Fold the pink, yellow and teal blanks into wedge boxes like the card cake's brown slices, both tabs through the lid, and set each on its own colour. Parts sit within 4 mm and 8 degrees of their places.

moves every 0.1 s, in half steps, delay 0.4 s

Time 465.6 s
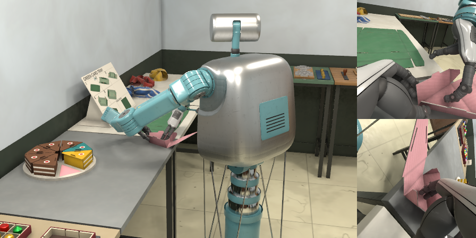C519 R486697770461587532467519408096t515479618i521615618m504616620e568634816 L463696761571567478476493403029t515476624i521432625m504434625e450651684

L513500494t501500500
L511500495
L508500499
Li500500501
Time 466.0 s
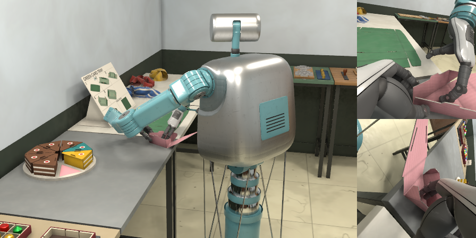C519 R486697770461587531467519407096t515479618i521615618m504616620e568634816 L466696759571567478476493403025t515475624i521434625m504435625e449651682

L502502499
Lt500501500
hold
L502500499t501499500
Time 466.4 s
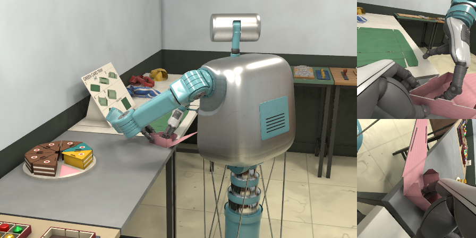C519 R486697770461587531467519407096t515479618i521615619m504616620e568634816 L468696759571567478476493403025t515476624i521434624m504436625e449651680

Lt501496499i500502499m500501500
Lt501495499i500503499
Ri503499500 L503502501t501494499i500503499
L504500500t501497500i500502500
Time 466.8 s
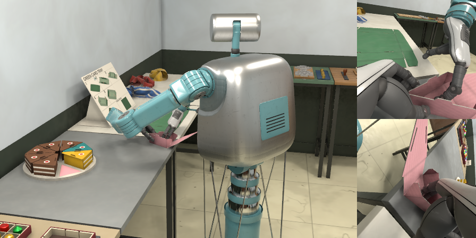C519 R486697770461587531467519407096t515479618i521615619m504616620e568634816 L469696759571567478476493403026t515476624i521434626m504436625e449651680

Lt501496500m500501500
Lt501495500i500503500
Lt501494499i500504499m500502500
Lt502493498m500502499
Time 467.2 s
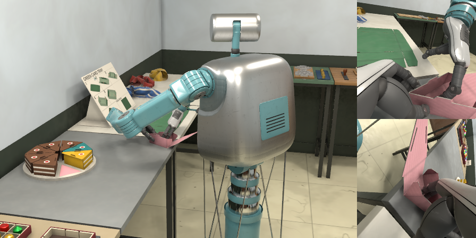C519 R486697770461587531467519407096t515479618i521615619m504616620e568634816 L469696759571567478476493403024t515474623i521435625m504437625e449651680

Lt502492498i500505498m500503499
hold
R501500502 Lt502491498i500506498m500504499
R503470501e493474505 Li500506499
R506436499e497454512 L500500500t502493499i500505499m500503499
R519424503i499500500 Lt501494499i500504499
R534440507i497501500 Lt500494499
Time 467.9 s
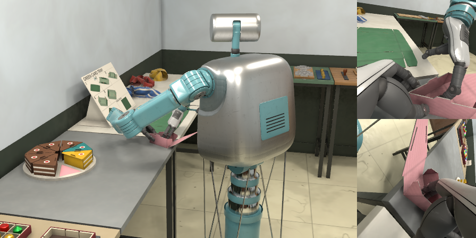C519 R486697770461587531467519407096t515479618i522615619m504616620e568634816 L469696759571567478476493403022t515474624i521436625m504437625e449651680

R550466515499500498500
R563488520 Lm500502500
R569502523
R563512520501500497500
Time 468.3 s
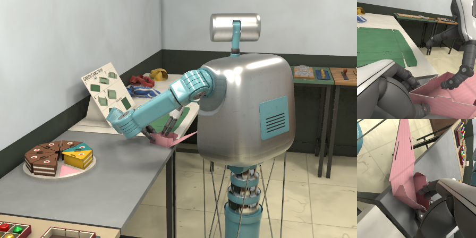C519 R489685770462586533467520408096t515479618i523614619m504616620e569627819 L469696758571567478476493403022t516474624i521436625m504438625e449651680

R545528518
R523540514499500498500
R504536505
R491522495
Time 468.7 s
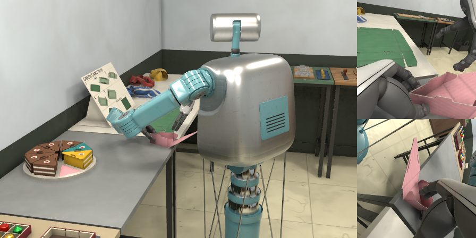C519 R502682775462587532467520408096t515479618i521615619m504616620e580625824 L469696759571567478476493403022t515474624i521436625m504438625e449651680

R485510485
R481504482
R479500483
R482498484
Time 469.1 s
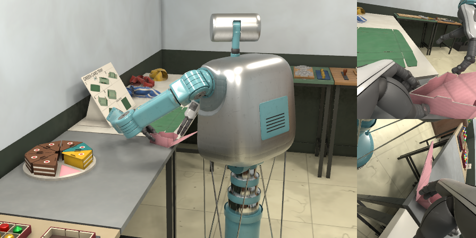C519 R507689777463587532468520408096t515479618i521615619m504616620e586628826 L469696759571567478476493403022t515474624i521436625m504438625e449651680

R486498489
R493496494
R504490500
R513482505
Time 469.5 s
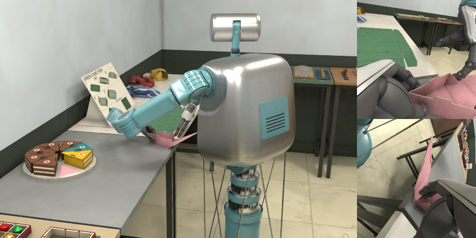C519 R503690773463587532468521408096t515479618i521615619m504615621e582630824 L469696758571567478476493403022t514474624i521436625m504438625e449651680

R521474513m500501499 Li500503500m500503498
R524470516m500500499
R516478511
hold
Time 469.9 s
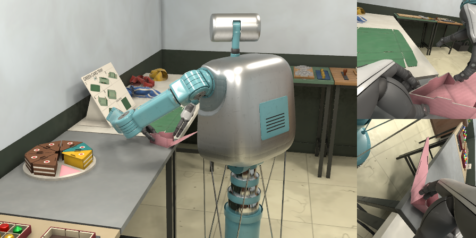C519 R502688772463587532468520408096t515479618i521615619m504615620e580629823 L469696759571567478476493403022t515474624i521436625m504438625e449651680

Rm500500501
R500500500
R503500503501500502500t500502501i500496502m500498501
R517502510503496518500t500508505i500490505m500493504
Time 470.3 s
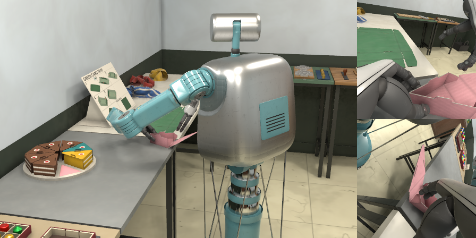C519 R506683774463587532468520408096t515479618i521615619m504616619e584626826 L469696759571567478476493403022t515474624i521436625m504438625e449651680

R534504518505492537500t500511506i500487506m500487505
R544508520506492545500i500488504
R543514518507492547500t500510503i500490502m500489502
R535536506505492548500t500511502i500491501m500489501
R532556493505494548500i500489500m500488500
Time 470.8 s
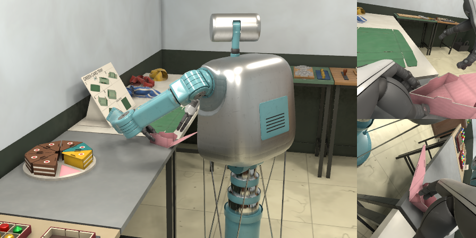C519 R507683775458585533468520407096t515481619i521611621m504614621e588627826 L469696758571567478476493403022t515474624i521436625m504438624e449651680

R527566486506496543500i500488500m500488500e585580446
R523568483504496540500t500507500i500489500m500488500e572578436
R517564473504494535500t500510499i500488500m500488500e557578430
R508550453503492527500i500488500m500488500
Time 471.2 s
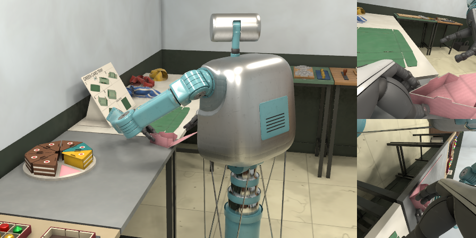C519 R514686779431564532468512406089t515494624i521597625m504599625e612637825 L469696759571567478476493403022t515474624i521436625m504438624e449651680

R494532435500490520500t500509500i500488500m500488500 Li499504499
R482514429498488512500t500511500i500495500m500495500
R478506429499488507500t500512500i500496500m500495500
R476502430500488504500t500511500
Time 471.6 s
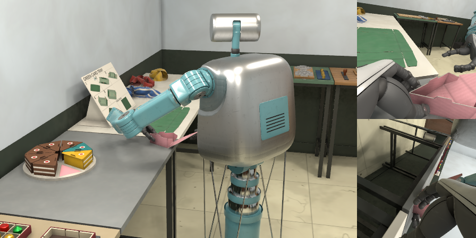C519 R519699775414541531468505405065t515503625i521583626m504584626e628654812 L469696758571567478476493403022t515474624i521436625m504438624e449652680

R477502427499488503500t500504499i500494499m500496499
R477502427499488503500t499500500i500499500m500499500
R481502441499490503500t500501500i500499500m500499500
R489500470t500510498i500496499m500497499
